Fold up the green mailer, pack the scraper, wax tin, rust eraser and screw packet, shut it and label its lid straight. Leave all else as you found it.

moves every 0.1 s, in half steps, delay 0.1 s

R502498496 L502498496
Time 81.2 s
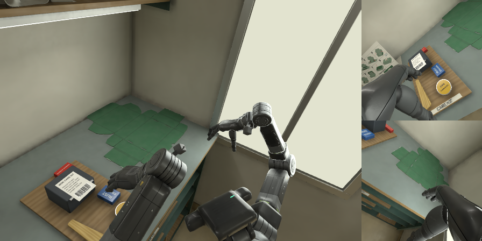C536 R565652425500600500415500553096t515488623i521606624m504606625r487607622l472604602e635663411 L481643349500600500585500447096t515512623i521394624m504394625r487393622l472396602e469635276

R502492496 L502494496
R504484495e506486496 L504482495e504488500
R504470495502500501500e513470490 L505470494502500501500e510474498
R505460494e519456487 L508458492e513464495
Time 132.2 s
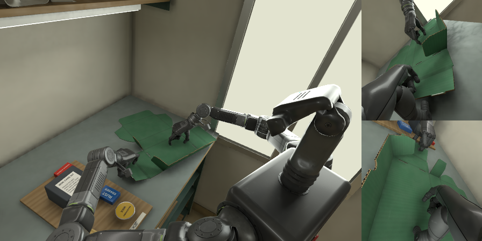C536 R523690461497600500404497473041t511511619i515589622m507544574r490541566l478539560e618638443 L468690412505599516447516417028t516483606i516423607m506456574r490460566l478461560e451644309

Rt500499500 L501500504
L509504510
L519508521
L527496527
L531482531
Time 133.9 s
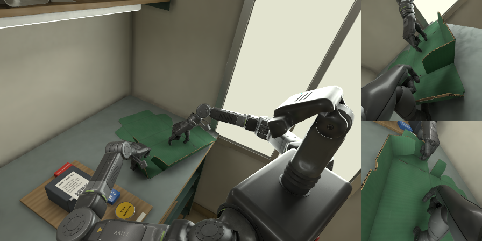C536 R523690461497600501404497473041t511510618i514588622m507544574r490541566l478539560e618638442 L480690423504598517447517417030t515485607i516423607m506456574r490460566l478461560e454645320

L507512505t503497499
Rt500500501 L507502505
Rt501499501 L510492507501498499500t503496499l500501500
L512478510500498500500
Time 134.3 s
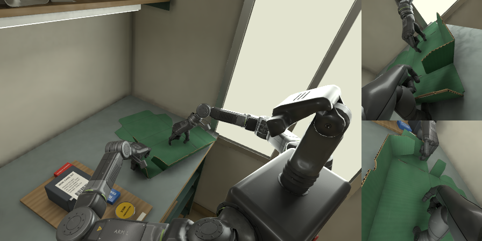C536 R523690461497600500404497473041t512510619i515588622m507544574r490541566l478539560e618638443 L480689423505599516446516417030t515485607i516423607m506456574r490460566l479460560e454645320

Rt500499500 L522462518t503496498
L533448527t503495497l500501500
L547446539t503494497
L553452546
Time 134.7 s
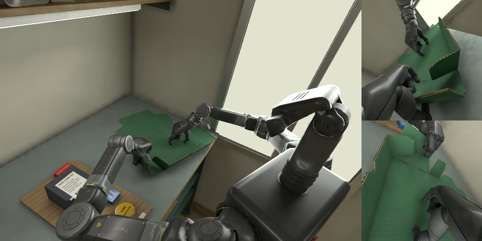C536 R523690462497600501404497473041t512509619i515586622m507544574r490541566l478539560e618638443 L482682425504599516446515417031t516486608i516423607m506456574r490460566l479460560e454642322

Ri502507500 L560468553t503493496e515486554
Rt499500500i502507500 L560488553l500502500e518492555
Ri502507500 L556512549t502494497
L542530537t501496498l500502501
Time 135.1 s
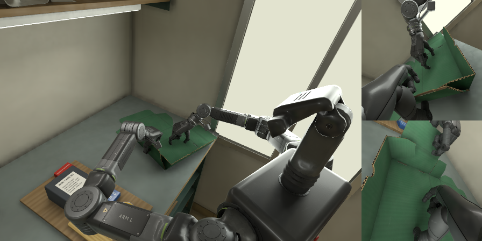C536 R523690461497600501404497474041t510509618i514587622m507544574r490541566l478539560e618638443 L492672433504598517446516418026t517481606i516423607m506456574r490460566l479460558e456638332

Ri503507501 L501540501499498496500
L462532465502496496500t500501500l500501502
Rt500499500 L436534442503496494500t500502501
Rt501498500 L434528444503498494500t500503501l500499500
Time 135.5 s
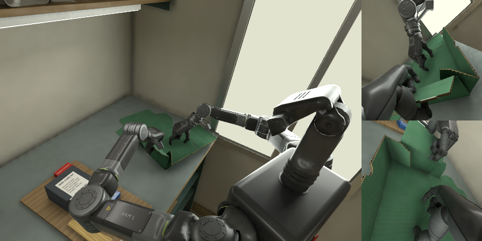C536 R523690462497600500404497473040t511511618i515589622m507544574r490541566l478539560e618638443 L492675433505598518446518418024t517478605i516423607m506456574r490458566l479462560e457640333

Ri502505501 L449504457t500504501r500502500
L470466476
Rt502499500 L484420488t499503501r500503500e483456491
Rt502499501 L485400489r500501500
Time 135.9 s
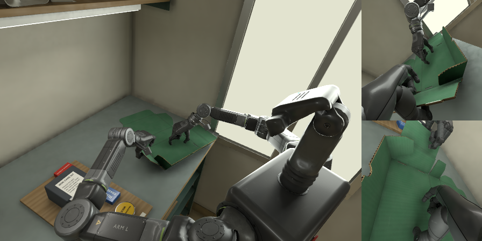C536 R523690462496600500404497473041t512509618i516587622m507544574r490541566l478539560e618638443 L484672426507598519446520418027t517482606i516423607m506456575r490460566l479461560e453640323

Ri501507501 L490428493r500499500
Lr500499500
Rt501499501 L497498500
Rt501499500 L497500500
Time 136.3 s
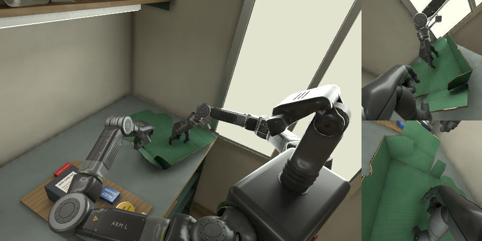C536 R523690462497600500404497473041t512510619i516587623m507544574r490541566l478539560e618638443 L482660424507598518447519418029t516483607i516423607m506456575r490460566l479461560e451633323

Ri501508500
Ri500508500
hold
Rt500499500
Rt499499500
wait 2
R500510492i501508500 L496480498t499505506i499494506
R495498486 L496460496t499509513i499489515
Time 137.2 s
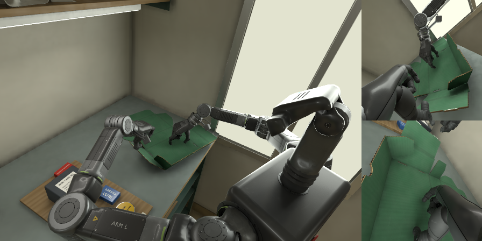C536 R523690462496600500404496473041t511509618i515588622m507544574r490541566l478539560e618638443 L482660424507598518447519418029t516483607i516423607m506456575r490460566l479461560e450633323

R473494462t502498501i501508500 L485448484494500503500t499510513
R452494439t504497502e462492500 L474456466488502505500i500495507
R438494424500496497500t503497502i500500501e452492498 L464468452484502506500t499503503
R437494422t502498502i500495500 L461482446481504506500
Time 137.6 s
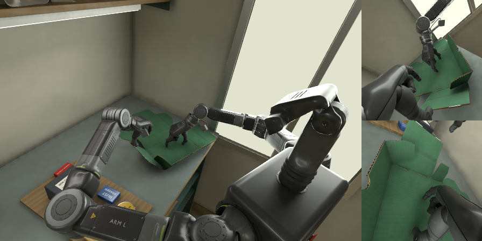C536 R518690456499600500404499473048t513507619i516596622m507544574r490541566l478539560e615637443 L479652422506599514446515417045t515494621i515412622m506456575r490460566l479461560e449628322

R438498424500498500500i500493500 L460492447481504506500
R442498428t499500501 L464492452481504506500
R456498446 L477494469
R468498459 L492496486494500503500
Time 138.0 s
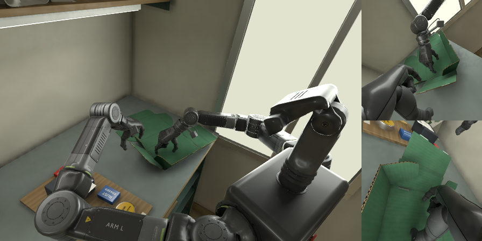C536 R505689442500600500404500471046t515505621i516590623m507544574r490541566l478539560e605637442 L470650411501600503444503417046t514495622i515412622m506456575r490460566l479461560e448624318

R472498463500502500500 Lt499500500
R466500455500504500500 Lt501500500
R460500445500506500500i500501500e459496488 Lt501500500
R454500436500508500500
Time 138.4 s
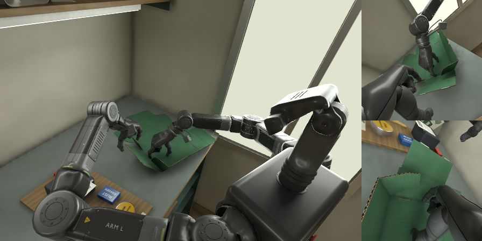C536 R498689434500600500404500472045t514506622i515587623m507544574r490541566l478539560e598638440 L469650410500600500444500417046t514495622i515412622m506456575r490460566l479461560e447623317

R452498433500508500500
R453498434501508501500i500502500
R461498446501506501500
R472498461500506500500
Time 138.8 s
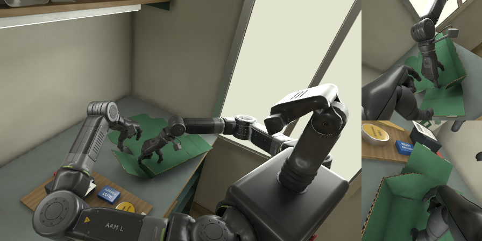C536 R488689421500600500403500478045t514506622i515587623m507544574r490541566l478539560e589637437 L469650409500600500444500417046t515495622i515412622m506456575r490460566l479461560e447623317

R498490489
R524478514i500502500
R549456539500506503500e551476529
R566438551500512503500i500499500e568466535
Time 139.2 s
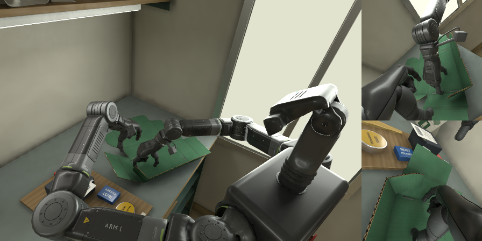C536 R486687418501600500402501480046t514506622i515589623m507544574r490541566l478539560e586637437 L469650409500600500444500417046t515495622i515412622m506456575r490460566l479461560e447623317

R573426558500516500500i500499500e572460534
R573424558499518499500e574460530 L507500502
R578426556500520500500 L522508515500498500500
R586432549501522501500 L544518533500494500500
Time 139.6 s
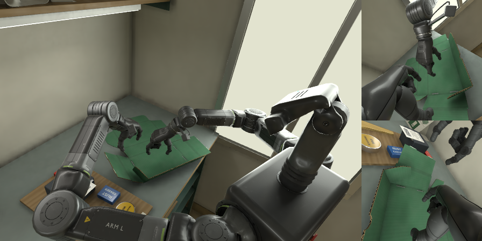C536 R499674428500600500401500490045t514506622i515588623m507544574r490541566l478539560e601629443 L469650410500600500444500417046t515495622i515412622m506456575r490460566l479461560e447623317

R599448534503526503500 L566536551500492500500e512510546
R611468514503530503500 L573552555500492500500
R619484496504534504500 L562576549501494501500
R621494487505534506500 L545596534501494501500
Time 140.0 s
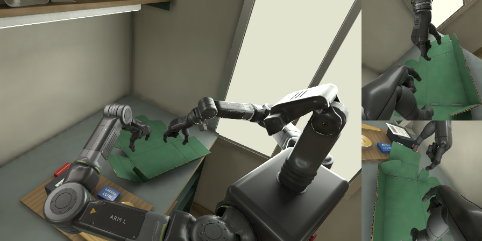C536 R518664435498600502400497508045t514506622i515588623m507544574r490541566l478539560e621624445 L480657418500600500447500415046t515495622i515412622m506456575r490460566l479461560e450626325

R618500481507534507500 L527610521
R611502482507532505500 L516612515
R573500487504522502500 L508600509
R530500494 L507584505e513534502
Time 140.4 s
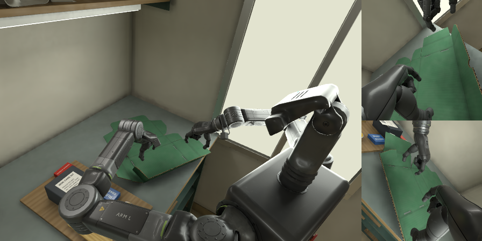C536 R542663432494600508405492530045t514506622i515588623m507544574r490541566l478539560e644624441 L487677424500600500450500414046t515495622i515412622m506456575r490460566l479461560e454636329

L501566501
L500554500
R499500496500500500500 L500532497
Lt500499500
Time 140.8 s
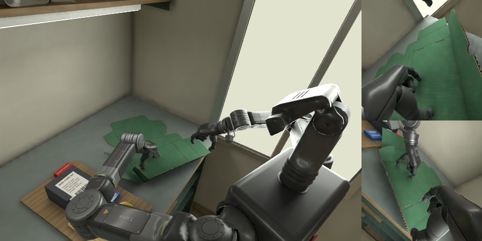C536 R545663431494599508406491534045t514506622i515588623m507544574r490541566l478539560e647624440 L488689425500600501450500414047t516496621i515412622m506456575r490460566l479461560e456641330

Lt500498500
R496500504 Lt500498500
hold
hold
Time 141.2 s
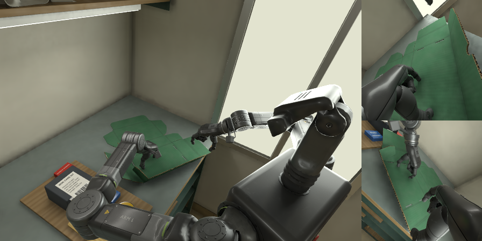C536 R546664431494599509407491535045t514506622i515588623m507544574r490541566l478539560e647624440 L488690425499600501450500413047t515496621i514411622m506456575r490460566l479461560e456641330

Lt499497500i501501501
R497500506
R495500507 Lt499495499
hold
Lt498494499
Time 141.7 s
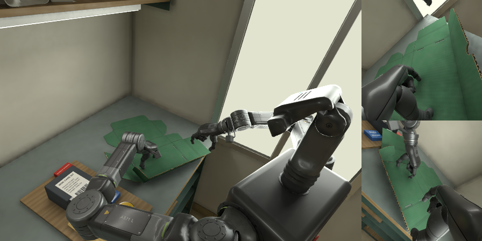C536 R545664431494599509407491535045t514506622i515588623m507544574r490541566l478539560e647624440 L488690425499600501450500413047t515495621i515411622m506456575r490460566l479461560e456641330

Lt498494499i501502501
Lt499493499
R496504504 Lt499493499i501504501
R494516503 Lt499492499
R494532503500502500500
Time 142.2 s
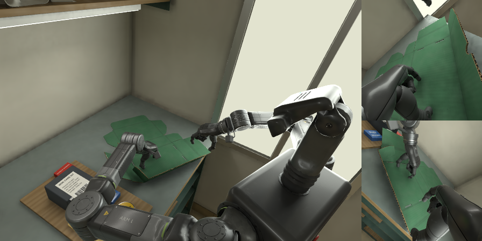C536 R545664431494599509407491534045t514506622i515588623m507544574r490541566l478539560e647624440 L488690425499600502450501413044t514492621i515410623m506456575r490460566l479461560e456641330

R493546501500506500500e494516500 Li502504500
R491554502500506500500
R489558502500504500500 Lt499496499i502505500
R491558505499504499500 Lt498497499
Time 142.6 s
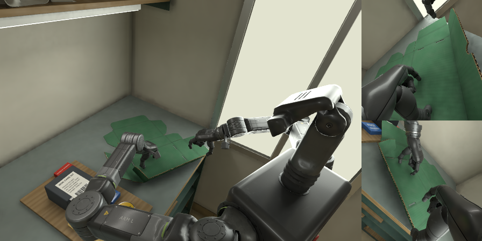C536 R544673431494599509408491537045t514506622i515588623m507544574r490541566l478539560e646627440 L488690425499600501450501413041t514489620i515410622m506456575r490460566l479461560e456641329

R491554508500502500500
R490546512 Li501506501
R484522521 Lt499498500
R479496530
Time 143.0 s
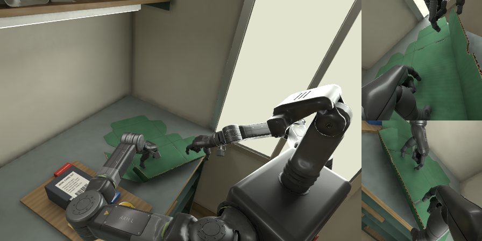C536 R543683433494599509408491538045t514506622i515588623m507544574r490541566l478539560e644633439 L488690425499600502450501413040t513489620i515411622m506456575r490460566l479461560e456641330

R471478540500498500500 Lt499499500
R464476544500496500500 Li501505501
R453478541500496500500 L500530494496502498500t499500500
R448484532500494500500e456488514 Li501505501
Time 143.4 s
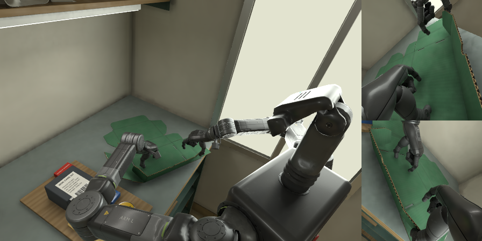C536 R537680440494599509407491537046t514505622i515588623m507544574r490541566l478539560e641632441 L488690425500600502450502413040t513489620i515412622m506456575r490460566l479461560e456641329

R443486517501492499500
R442488505501492499500t499501499
R442490491500492500500 Lt499500500
R447492478500494500500t498501499
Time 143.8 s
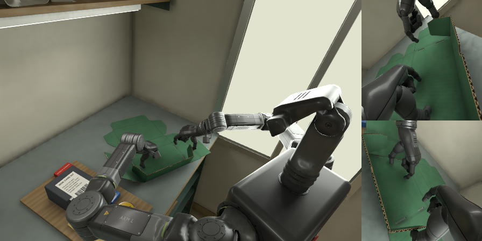C536 R526677443494599509406492532046t514505621i515588623m507544574r490541566l478539560e631630443 L488690425500600502450502413040t513490620i515412622m506456575r490460566l479461560e456641330

R456496464501494499500
R464498452501492499500t499502500
R474504448500492500500t499503500 Li501503501
R482508457499492499500t500504499 Lt499499500
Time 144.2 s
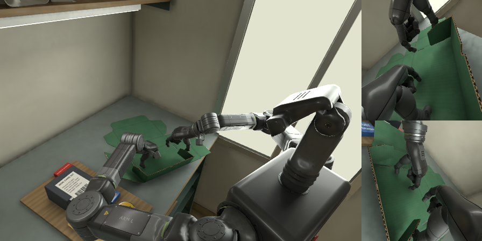C536 R518676436494599509404492527046t511506621i515588623m507544574r490541566l478539560e622631444 L488690425500600502450502413041t513490620i515413622m506456575r490460566l479461560e456641329

R482506492499490499500
R479500530497484497500t501503500
R472496564499478496500t500503500
R470496579499472496500e486474505
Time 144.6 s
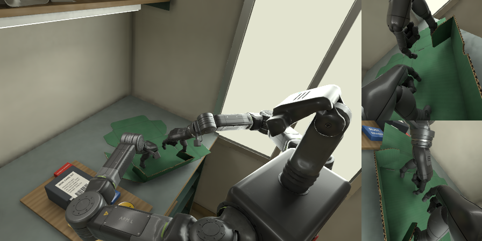C536 R514677436495600508402494519042t511509620i515588623m507544574r490541566l478539560e618632444 L488690425500600502450502413040t513490620i515412623m506456575r490460566l479461560e456641329

R479502590500468500500t502498501 Lt500499500i502503500
R495508595501466504500t503495501
R515518593502466509500
R528524589504466513500 Lt499500501
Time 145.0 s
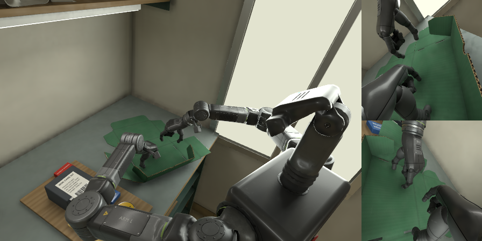C536 R512678453494600507400494497044t513507621i515588623m507544574r490541566l478539560e616628445 L488690425500600502450502413040t514489619i515412622m506456575r490460566l479461560e456641329

R537528588505464514500t501499500 Lt499499500
R536526586505466514500t501499500
R535526585505466514500 Lt499500500i501503501
R532526579507468513500
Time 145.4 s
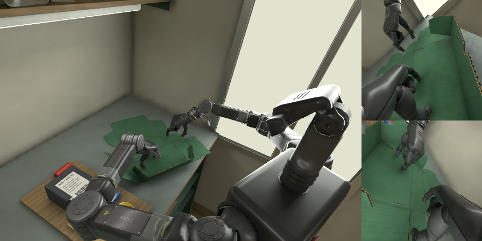C536 R519683470483598507405485474046t514505621i515588623m507544574r490541566l478539560e619634444 L488690425500600502450501413040t514489619i515412622m506456575r490460566l479461560e456641330

R519518550505478509500
Lt499499500
Rt499500501
hold
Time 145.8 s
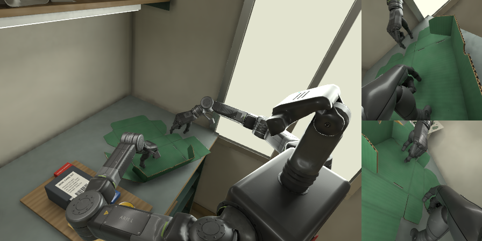C536 R522686478477597506410481462046t514505621i515588623m507544574r490541566l478539560e616638442 L488690425500600502450502413040t514490619i515412622m506456575r490460566l479461560e456641329

R500498500
Rt500501500 Li500503501
R499500501t502502498i500497495
R499506501t502506491i501491486
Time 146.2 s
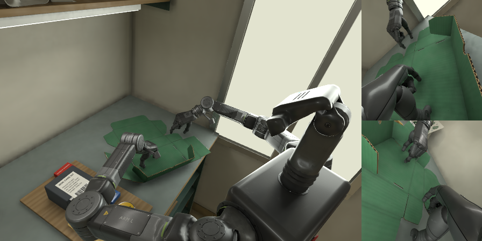C536 R523685478477597507410481462046t514505622i515588622m507544574r490541566l478539560e616638442 L488690425500600502450502413040t513490619i515412622m506456575r490460566l479461560e456641329

R499510501t502511487i500491489 Li501502502
R499512501t501513497i501492500m500500499r500500499l500500499
R499512501t500500497i500500497m499500500r499500500l501500500
R499512501t500501494i500499495 Li501502501
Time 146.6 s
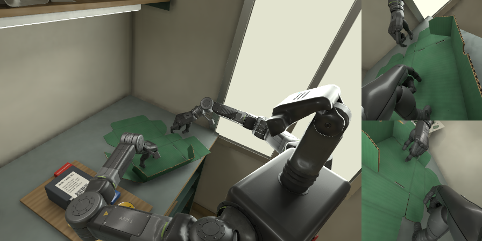C536 R523687478477597507410481462028t516517613i516577614m507544574r490541566l478539559e616639442 L488690425501600503450503414040t513490619i515412623m506456575r490460566l479461560e456642329

R499516501t500507496i501493497m500500499r500500499l500500499
R497528500t500499497i500500498m501500500r500500501l500499500
R494540497t500499498l500499500 Li501502500
R488530492m500500501r500500501l500500501 Lt499498500i501501500
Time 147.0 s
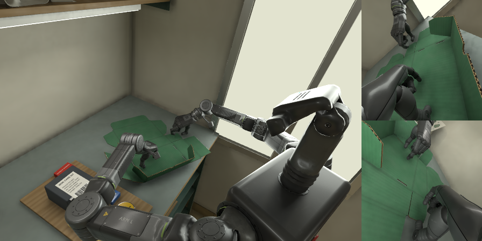C536 R522691478477597507410481462026t516518609i516575608m506544574r490540566l479539559e615641442 L488690425501600503450503414040t513490619i515412623m506456575r490460566l479461560e456642329

R482514489e489500500 Lt499499501
R479512486 Lt500498500
R481510488t501500500 Lt500500501
R481510488 Li502502500
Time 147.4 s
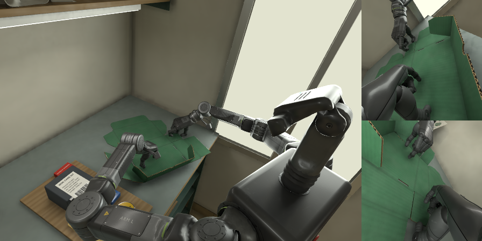C536 R520693477477597508409482462030t515516607i516577607m506544574r490540566l478539560e613641441 L488690425500600502450502413040t513489620i515412622m506456575r490460566l479461560e456641329

R481512488
R483512488t502503499
hold
R488506490t502504499 Lt500500499
R490500493 Lt500501500
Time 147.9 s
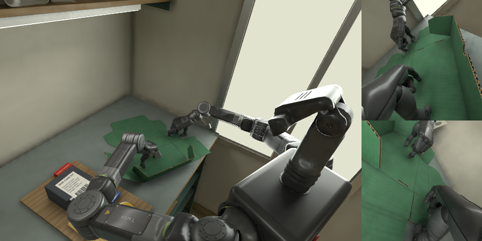C536 R520693477478597508409482462031t515514607i516577607m506544574r490540566l478539560e613641441 L488690425499600501450501413040t513490620i515412622m506456575r490460566l479461560e456641330

R492492494t503505498
R492486494 Li502500501
R490478493t502505498 Lt499500500i501500501
R488474490
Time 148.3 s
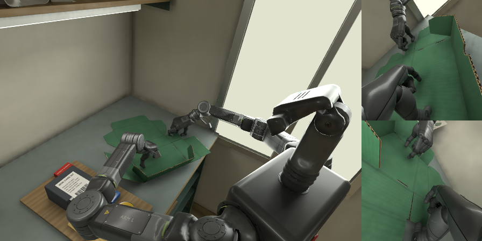C536 R520692477478597507409482462030t516516608i516577607m506544574r490540566l478539560e613640442 L488690425500600501450501413041t513490620i516413622m506456575r490460566l479461560e456641330

R485470487t502505497 Lt499500500
R481466485 Lt500499500
R473456479497500503500 Li501499502
R463452472496498504500
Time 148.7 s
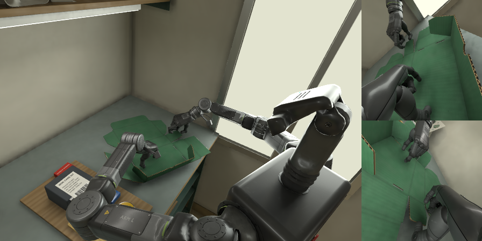C536 R520686477477597507409482462028t516517607i516577607m506544574r490540566l478539560e614638442 L488690425500600502450502413041t513490620i515413622m506456575r490460566l479461560e456641329

R449452463494498508500
R440460455492496512500e477494499
R437476452488496519500t501499500 Lt500500501i501499501
R440492455483496523500t501497501 Lt499499500i500499500
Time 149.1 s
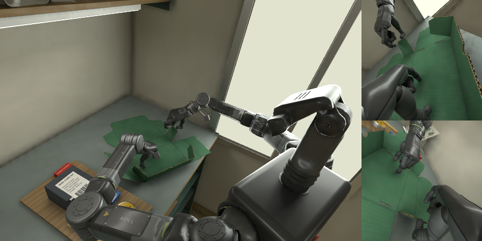C536 R511676471472596504411476461024t516522605i516577607m506544574r490540566l478539560e611636443 L488690425501600503450503413040t513489619i515412623m506456575r490460566l479461560e456642329

R446508460482494528500t501496501
R452520465483494529500t501496501 Lt499500501
R460530471483494529500t500497501
R471526478485494525500t500497501
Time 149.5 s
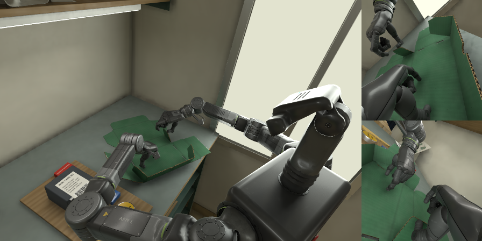C536 R500676463456589493419457461027t517519606i516577607m506544574r490540566l478539560e605643440 L488690425501600502450502413040t513488619i515411623m506456575r490460566l479461560e456642329

R496504484493494510500 Lt499502500
R524476491500494492500t499498500
R551452496505494479500t499499500e548452529 Lt499503500i500501500
R572452499507496475500t499500500e562444532
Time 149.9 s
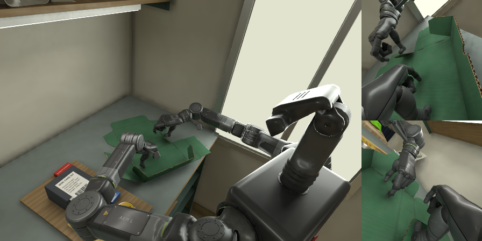C536 R498676459449585487424449461030t517516607i516577607m506544574r490540566l478539560e605647438 L488690425500600502450502414040t513489620i515412622m506456575r490460566l479461560e456641329

R587472506505500476500e574456524 Lt500501501
R597498514504504478500t500501499 Lt500501501i500499501
R600518520504506478500 Lt500500501
R598524521504508478500t500501500
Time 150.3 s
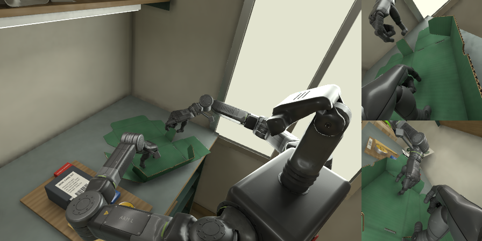C536 R515671459464593490417463459030t516516607i516577607m506544574r490540566l478539560e619638442 L488690425500600502450502414041t513490620i515412622m506456575r490460566l479461560e456641330

R595530521504510480500 Lt500501501
R594536522504510483500e575486493
R585546522502512487500 Lt500502500i501499500
R575554523503514492500
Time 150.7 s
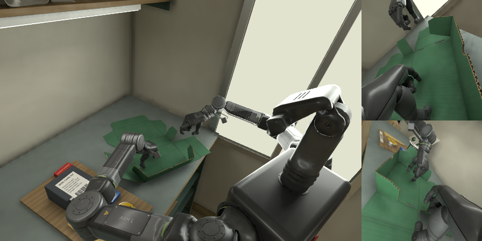C536 R535677463476597494410476464029t516517607i516577607m506544574r490540566l478539560e635636441 L488690425500600502450502414040t513489620i515412623m506456575r490460566l479461560e456641330

R568564521503514494500
R560560518502512496500 Lt500502501i501498501
R538540511500508497500 Lt500500501
Lt500501501
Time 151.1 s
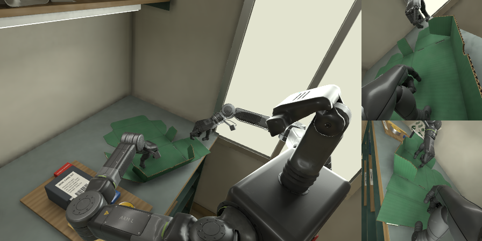C536 R550688466480598498406480472029t516517607i516577607m506544574r490540566l478539560e646637437 L488690425500600502450502414041t513490619i515412622m506456575r490460566l479461560e456642330

hold
hold
hold
hold
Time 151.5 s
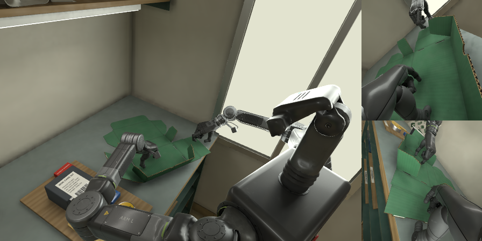C536 R552690467480598498406481473029t516517607i516577607m506544574r490540566l478539560e647637437 L488690425500600502450502413040t513490620i515412623m506456575r490460566l479461560e456641330

Li501497501
R497500500
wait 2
R499504501
R497518500 Li501497500
R494530500 Lt500502501
R486526494
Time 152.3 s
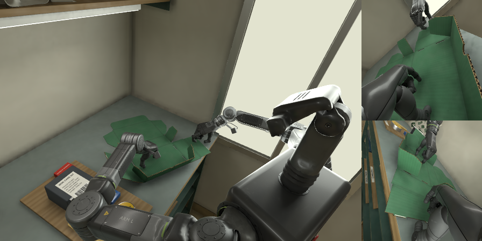C536 R552692467480598498406480473029t516517607i516577607m506544574r490540566l478539560e647638437 L488690425500600502450502413040t513490620i515412623m506456575r490460566l479461560e456642329

R481512488 Li501497500
R477512483
R479512486
R481512488t501500500 Lt500503501
